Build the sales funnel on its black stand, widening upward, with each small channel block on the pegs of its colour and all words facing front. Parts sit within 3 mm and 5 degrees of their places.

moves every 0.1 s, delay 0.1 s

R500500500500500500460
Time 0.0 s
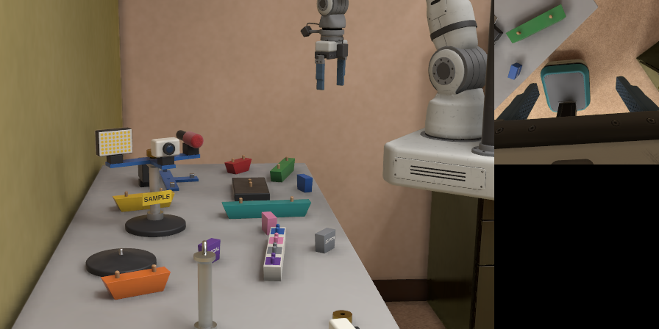C513 R562577798500600500556500583110e608461740

R496502500500500500460
R490506500500499500460
R480513501500495500460
R469521501500489500460
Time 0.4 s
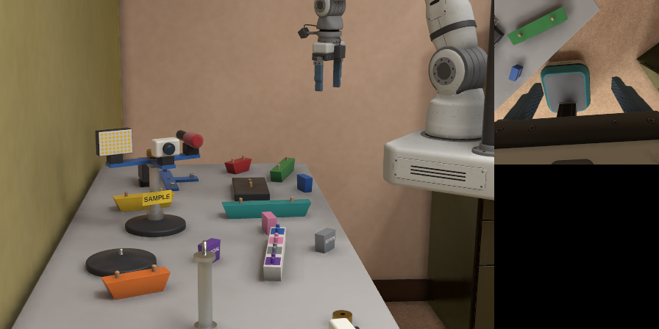C513 R559578798500600500554500584093e606461741

R461526502500481500466
R459528501500473500500
R459527501500468501500
R461526502500466501500
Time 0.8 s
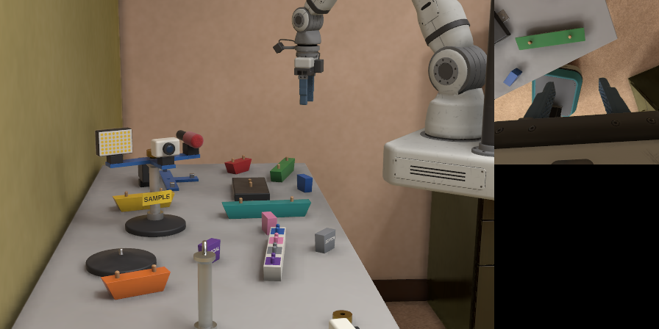C513 R543589798500600500526500597057e594468748

R461526502500465500500
R461527502500465500500
R461527502500466501500
R462527502500466501500
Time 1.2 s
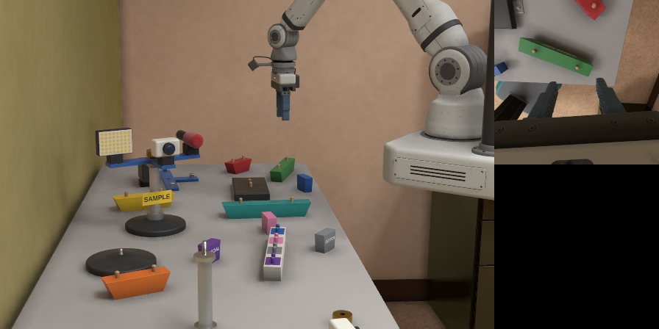C513 R526601799500600500475500597054e581478755

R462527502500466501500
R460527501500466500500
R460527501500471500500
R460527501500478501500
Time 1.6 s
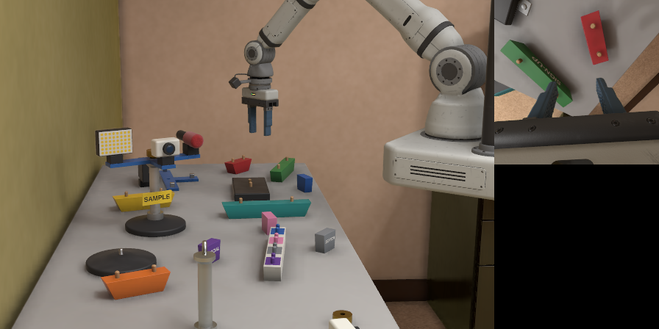C513 R510612800501600499432501573054e568491759

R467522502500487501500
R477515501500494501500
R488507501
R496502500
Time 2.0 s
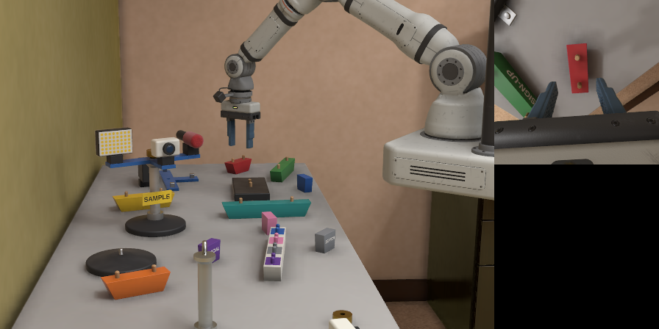C513 R498621800500600499421501561054e559503761

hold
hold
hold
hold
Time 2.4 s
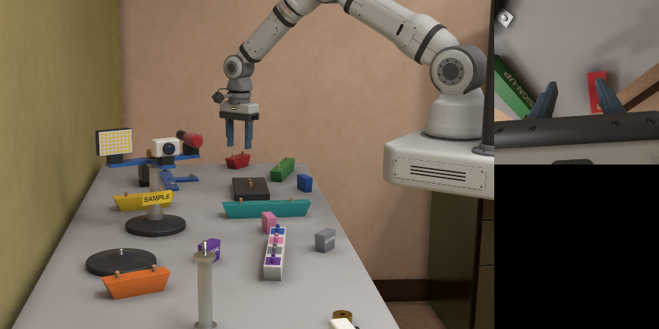C513 R497621800500600499421500561054e558504761

R500500501
R499499506
R499500512500499500500
R498506522500497500500
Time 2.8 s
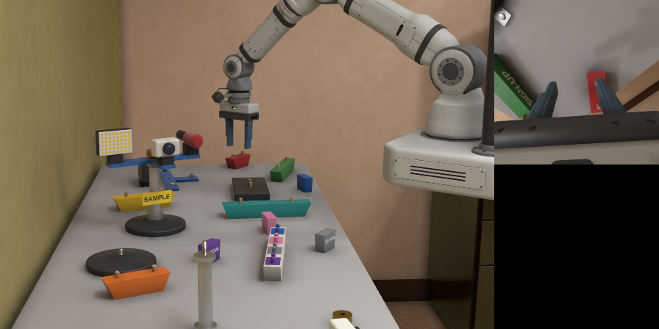C513 R497621802500600499421500561054e558505761

R497513530500496500500
R498519528
R500521519
R501522509501500500500
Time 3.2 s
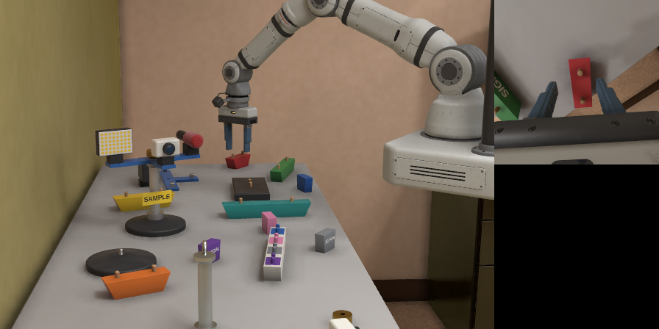C513 R496627813500600499418501558054e557513767

R500522503501500500460
R500519500500500500460
R500513500500500500460
hold
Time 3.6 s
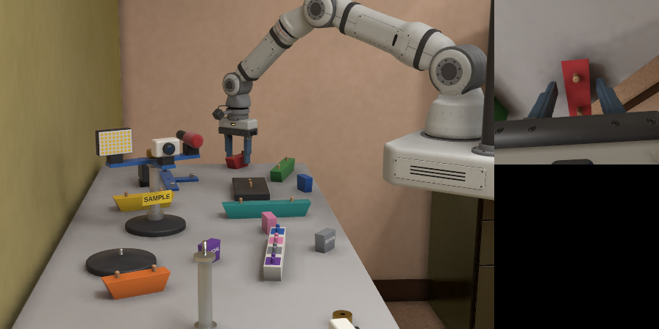C513 R496636814500600499418501558050e555520770

R500501500500500500460
R500500499500500500463
hold
hold
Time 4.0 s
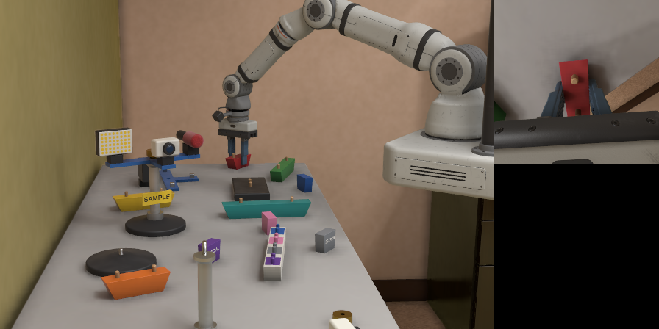C513 R496636814500600500418500558031e555521770

hold
R501493500
R500486499
R500483497
R500485491500502500500
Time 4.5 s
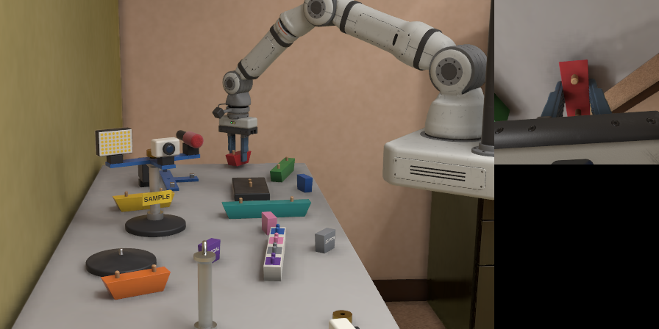C513 R496633814500600500418500558031e556519770

R499488479500508500500
R498489469500515500500
R498491464500526500500
R499492464500535500500
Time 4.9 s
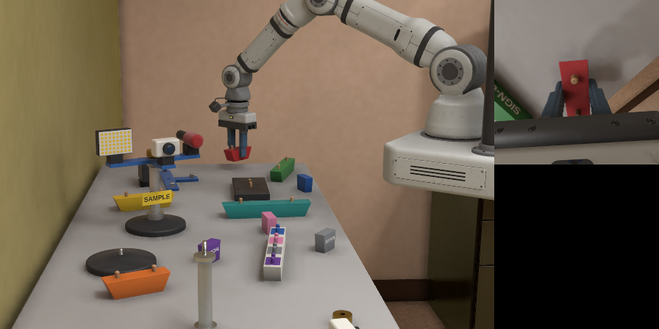C513 R495628804500600500429500570031e556512765

R499493466500540500500
R499494468500542500500
R499495469500542500500
R499495469500542500500
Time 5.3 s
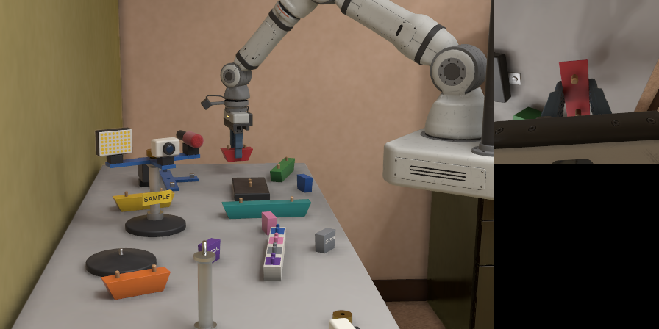C513 R495626792500600500472500596031e555505757

R499494468500542500500
R499494469499543500500
R499495469499543500500
R499495469500543500500
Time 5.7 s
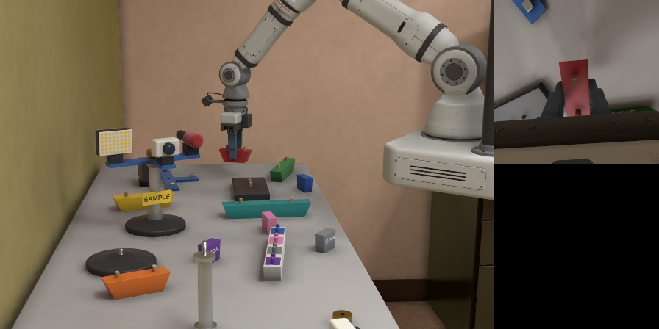C513 R494623777500600500540500592031e555500750

R500496469500542500500
R500496468500542500500
R500498468500542500500
R500500466500541500500
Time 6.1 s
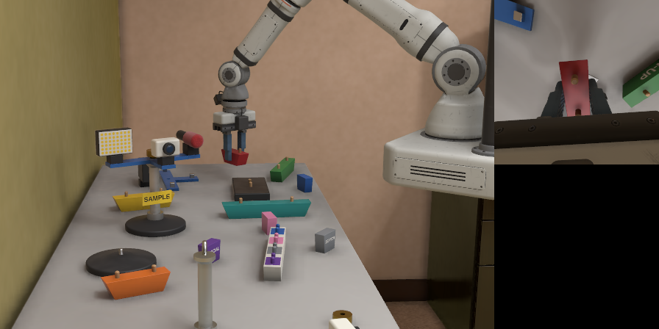C513 R494622765500600500581500558031e554496742

R500503464500534500500
R498505463500526500500
R498504470500515500500
R498502480499507500500
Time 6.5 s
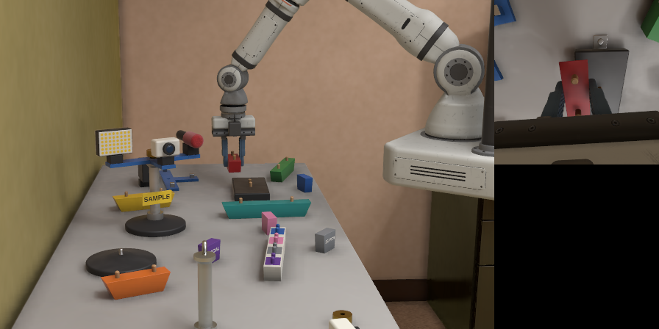C513 R494623749500600501600500509031e553494734

R499500490
hold
hold
hold
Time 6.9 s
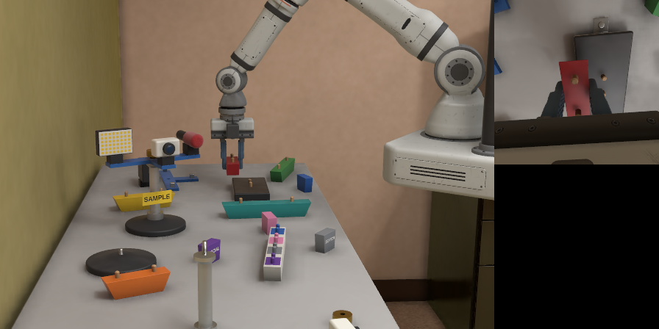C513 R493624745500600500600500506031e552494731

R505500499
R511501496
R518502493
R522503491
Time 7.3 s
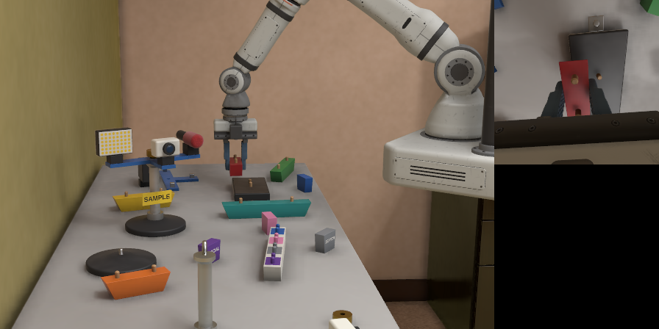C513 R496624744500600500600500506031e553493731

R520504492
R517505493
R511505496
R506505498
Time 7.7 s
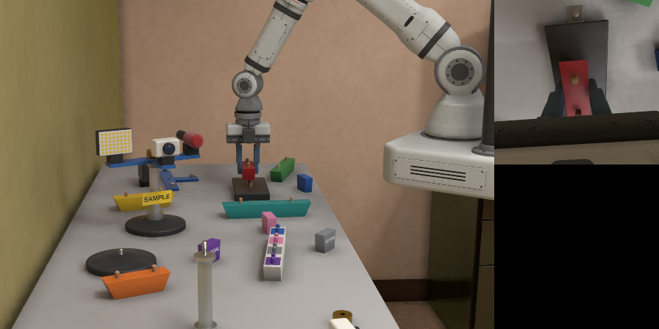C513 R504626740500600500600500506031e555490730

R502506499
R500506499
R500507500
R500508500
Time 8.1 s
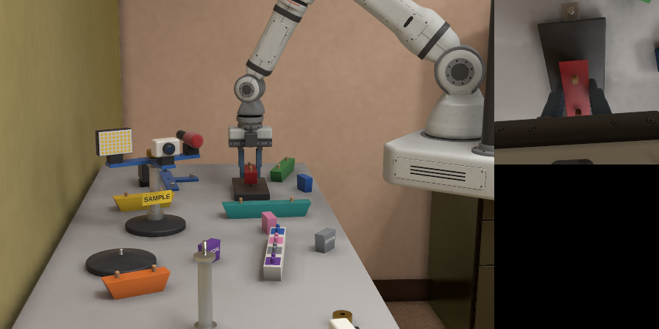C513 R505629740500600500600500506031e554491730

R500507500500500500500
R500505500
hold
hold
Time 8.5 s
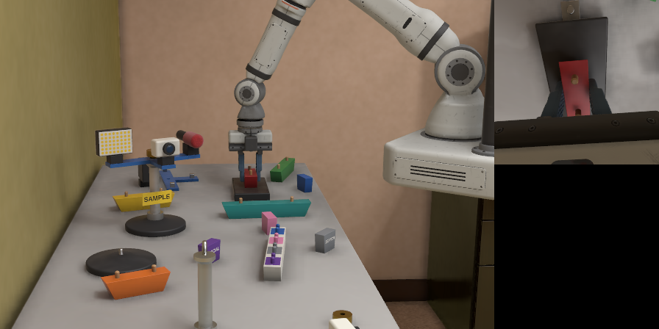C513 R505631740500600500600500506031e553493730

R500503500500500500517
hold
hold
hold
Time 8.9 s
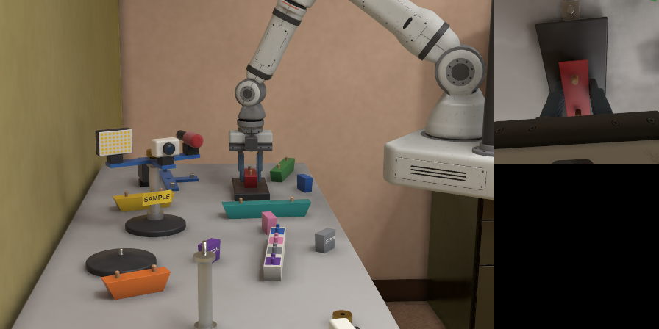C513 R505631740499600500600501506033e553493730

hold
hold
R500499500
hold
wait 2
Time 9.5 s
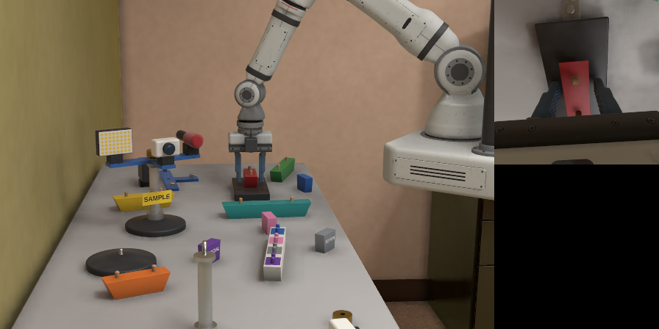C513 R505632740500600500600500506048e552493730

R500493500
R500483500
R501467500
R501454500
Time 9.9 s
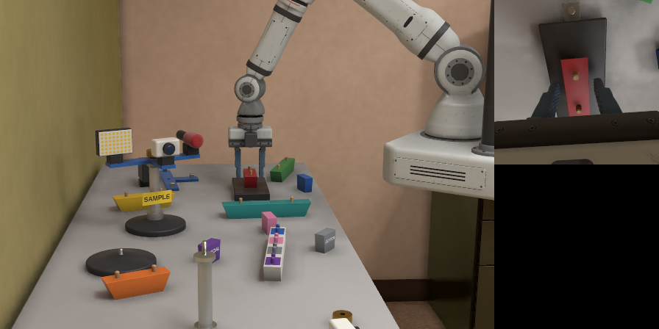C513 R505627740500600500600500506048e554491730

R500447500
R501449500
R501462500
R500476500
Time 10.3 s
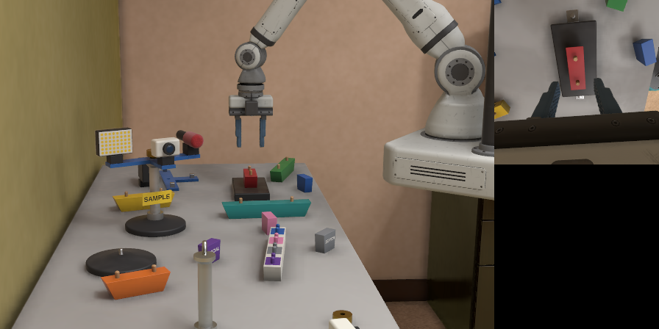C513 R505606740499600500600501506048e565479727

R499489500
hold
hold
hold
B500500502
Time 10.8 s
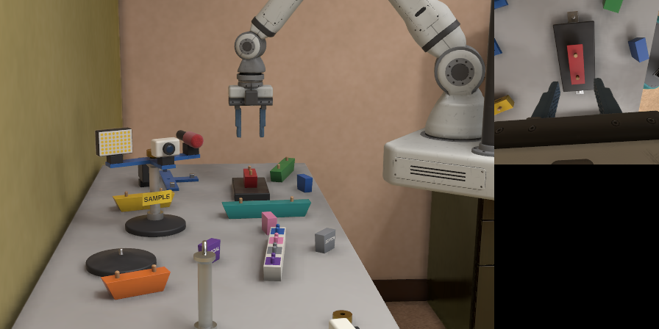C513 R505602740500600500600500506048e569476726

B500500508
B500500519
R500500499 B500500533
B500501546
R500500499 B500501558
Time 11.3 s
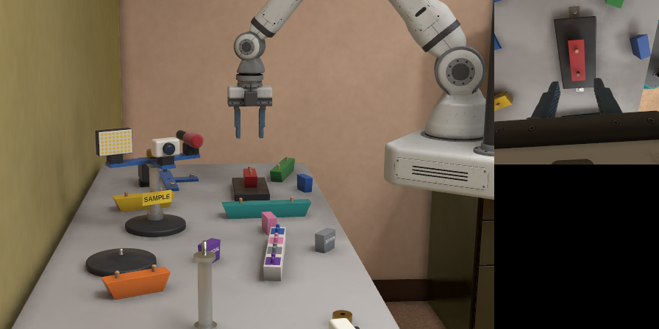C513 R504601737500600500600500509048e568476724

R500500499 B501502568
B501503579
R500500499 B502504589
B502505597
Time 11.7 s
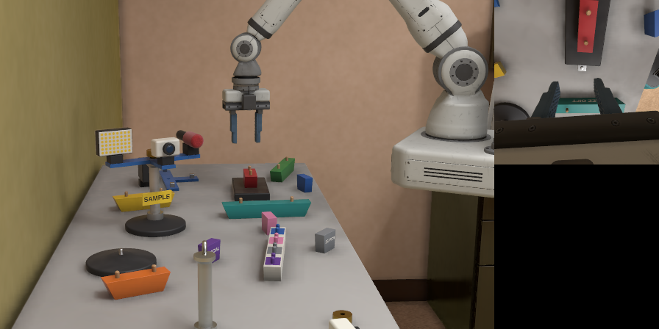C513 R502601718500600500598500522048e567476715

R501499499 B503507603
B503510602
B501510603
B501512605
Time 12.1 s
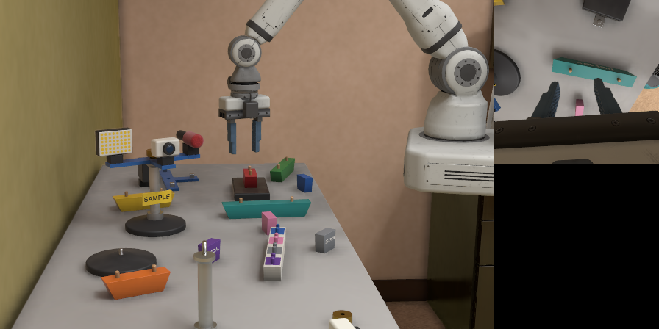C513 R502602687500600500590500543048e566476699

B503518594
B501517587
B497515587
B499520583
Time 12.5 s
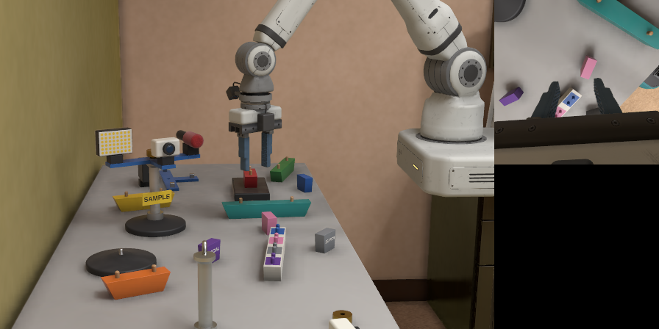C513 R510603652501600500575499566048e569476681

B498523576
B497521576
B499524574
B501528561
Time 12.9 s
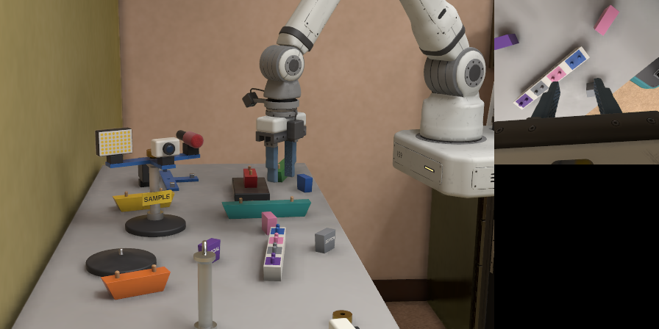C513 R523602629500600500560500580048e575476669

B501527553
B502527547
B503529535
R499502498 B504530525
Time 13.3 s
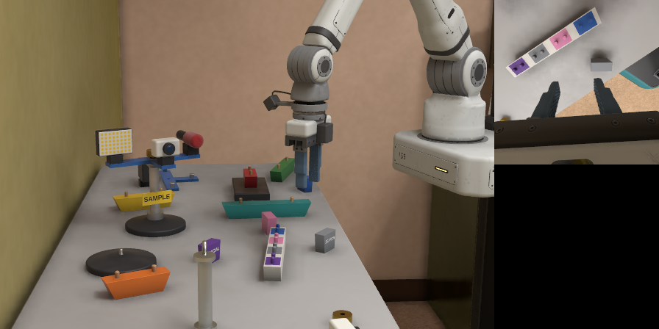C513 R535601616500600500550501587048e581476661

R499501501 B506530516
B514531506
R499501499 B524531494
B534529485
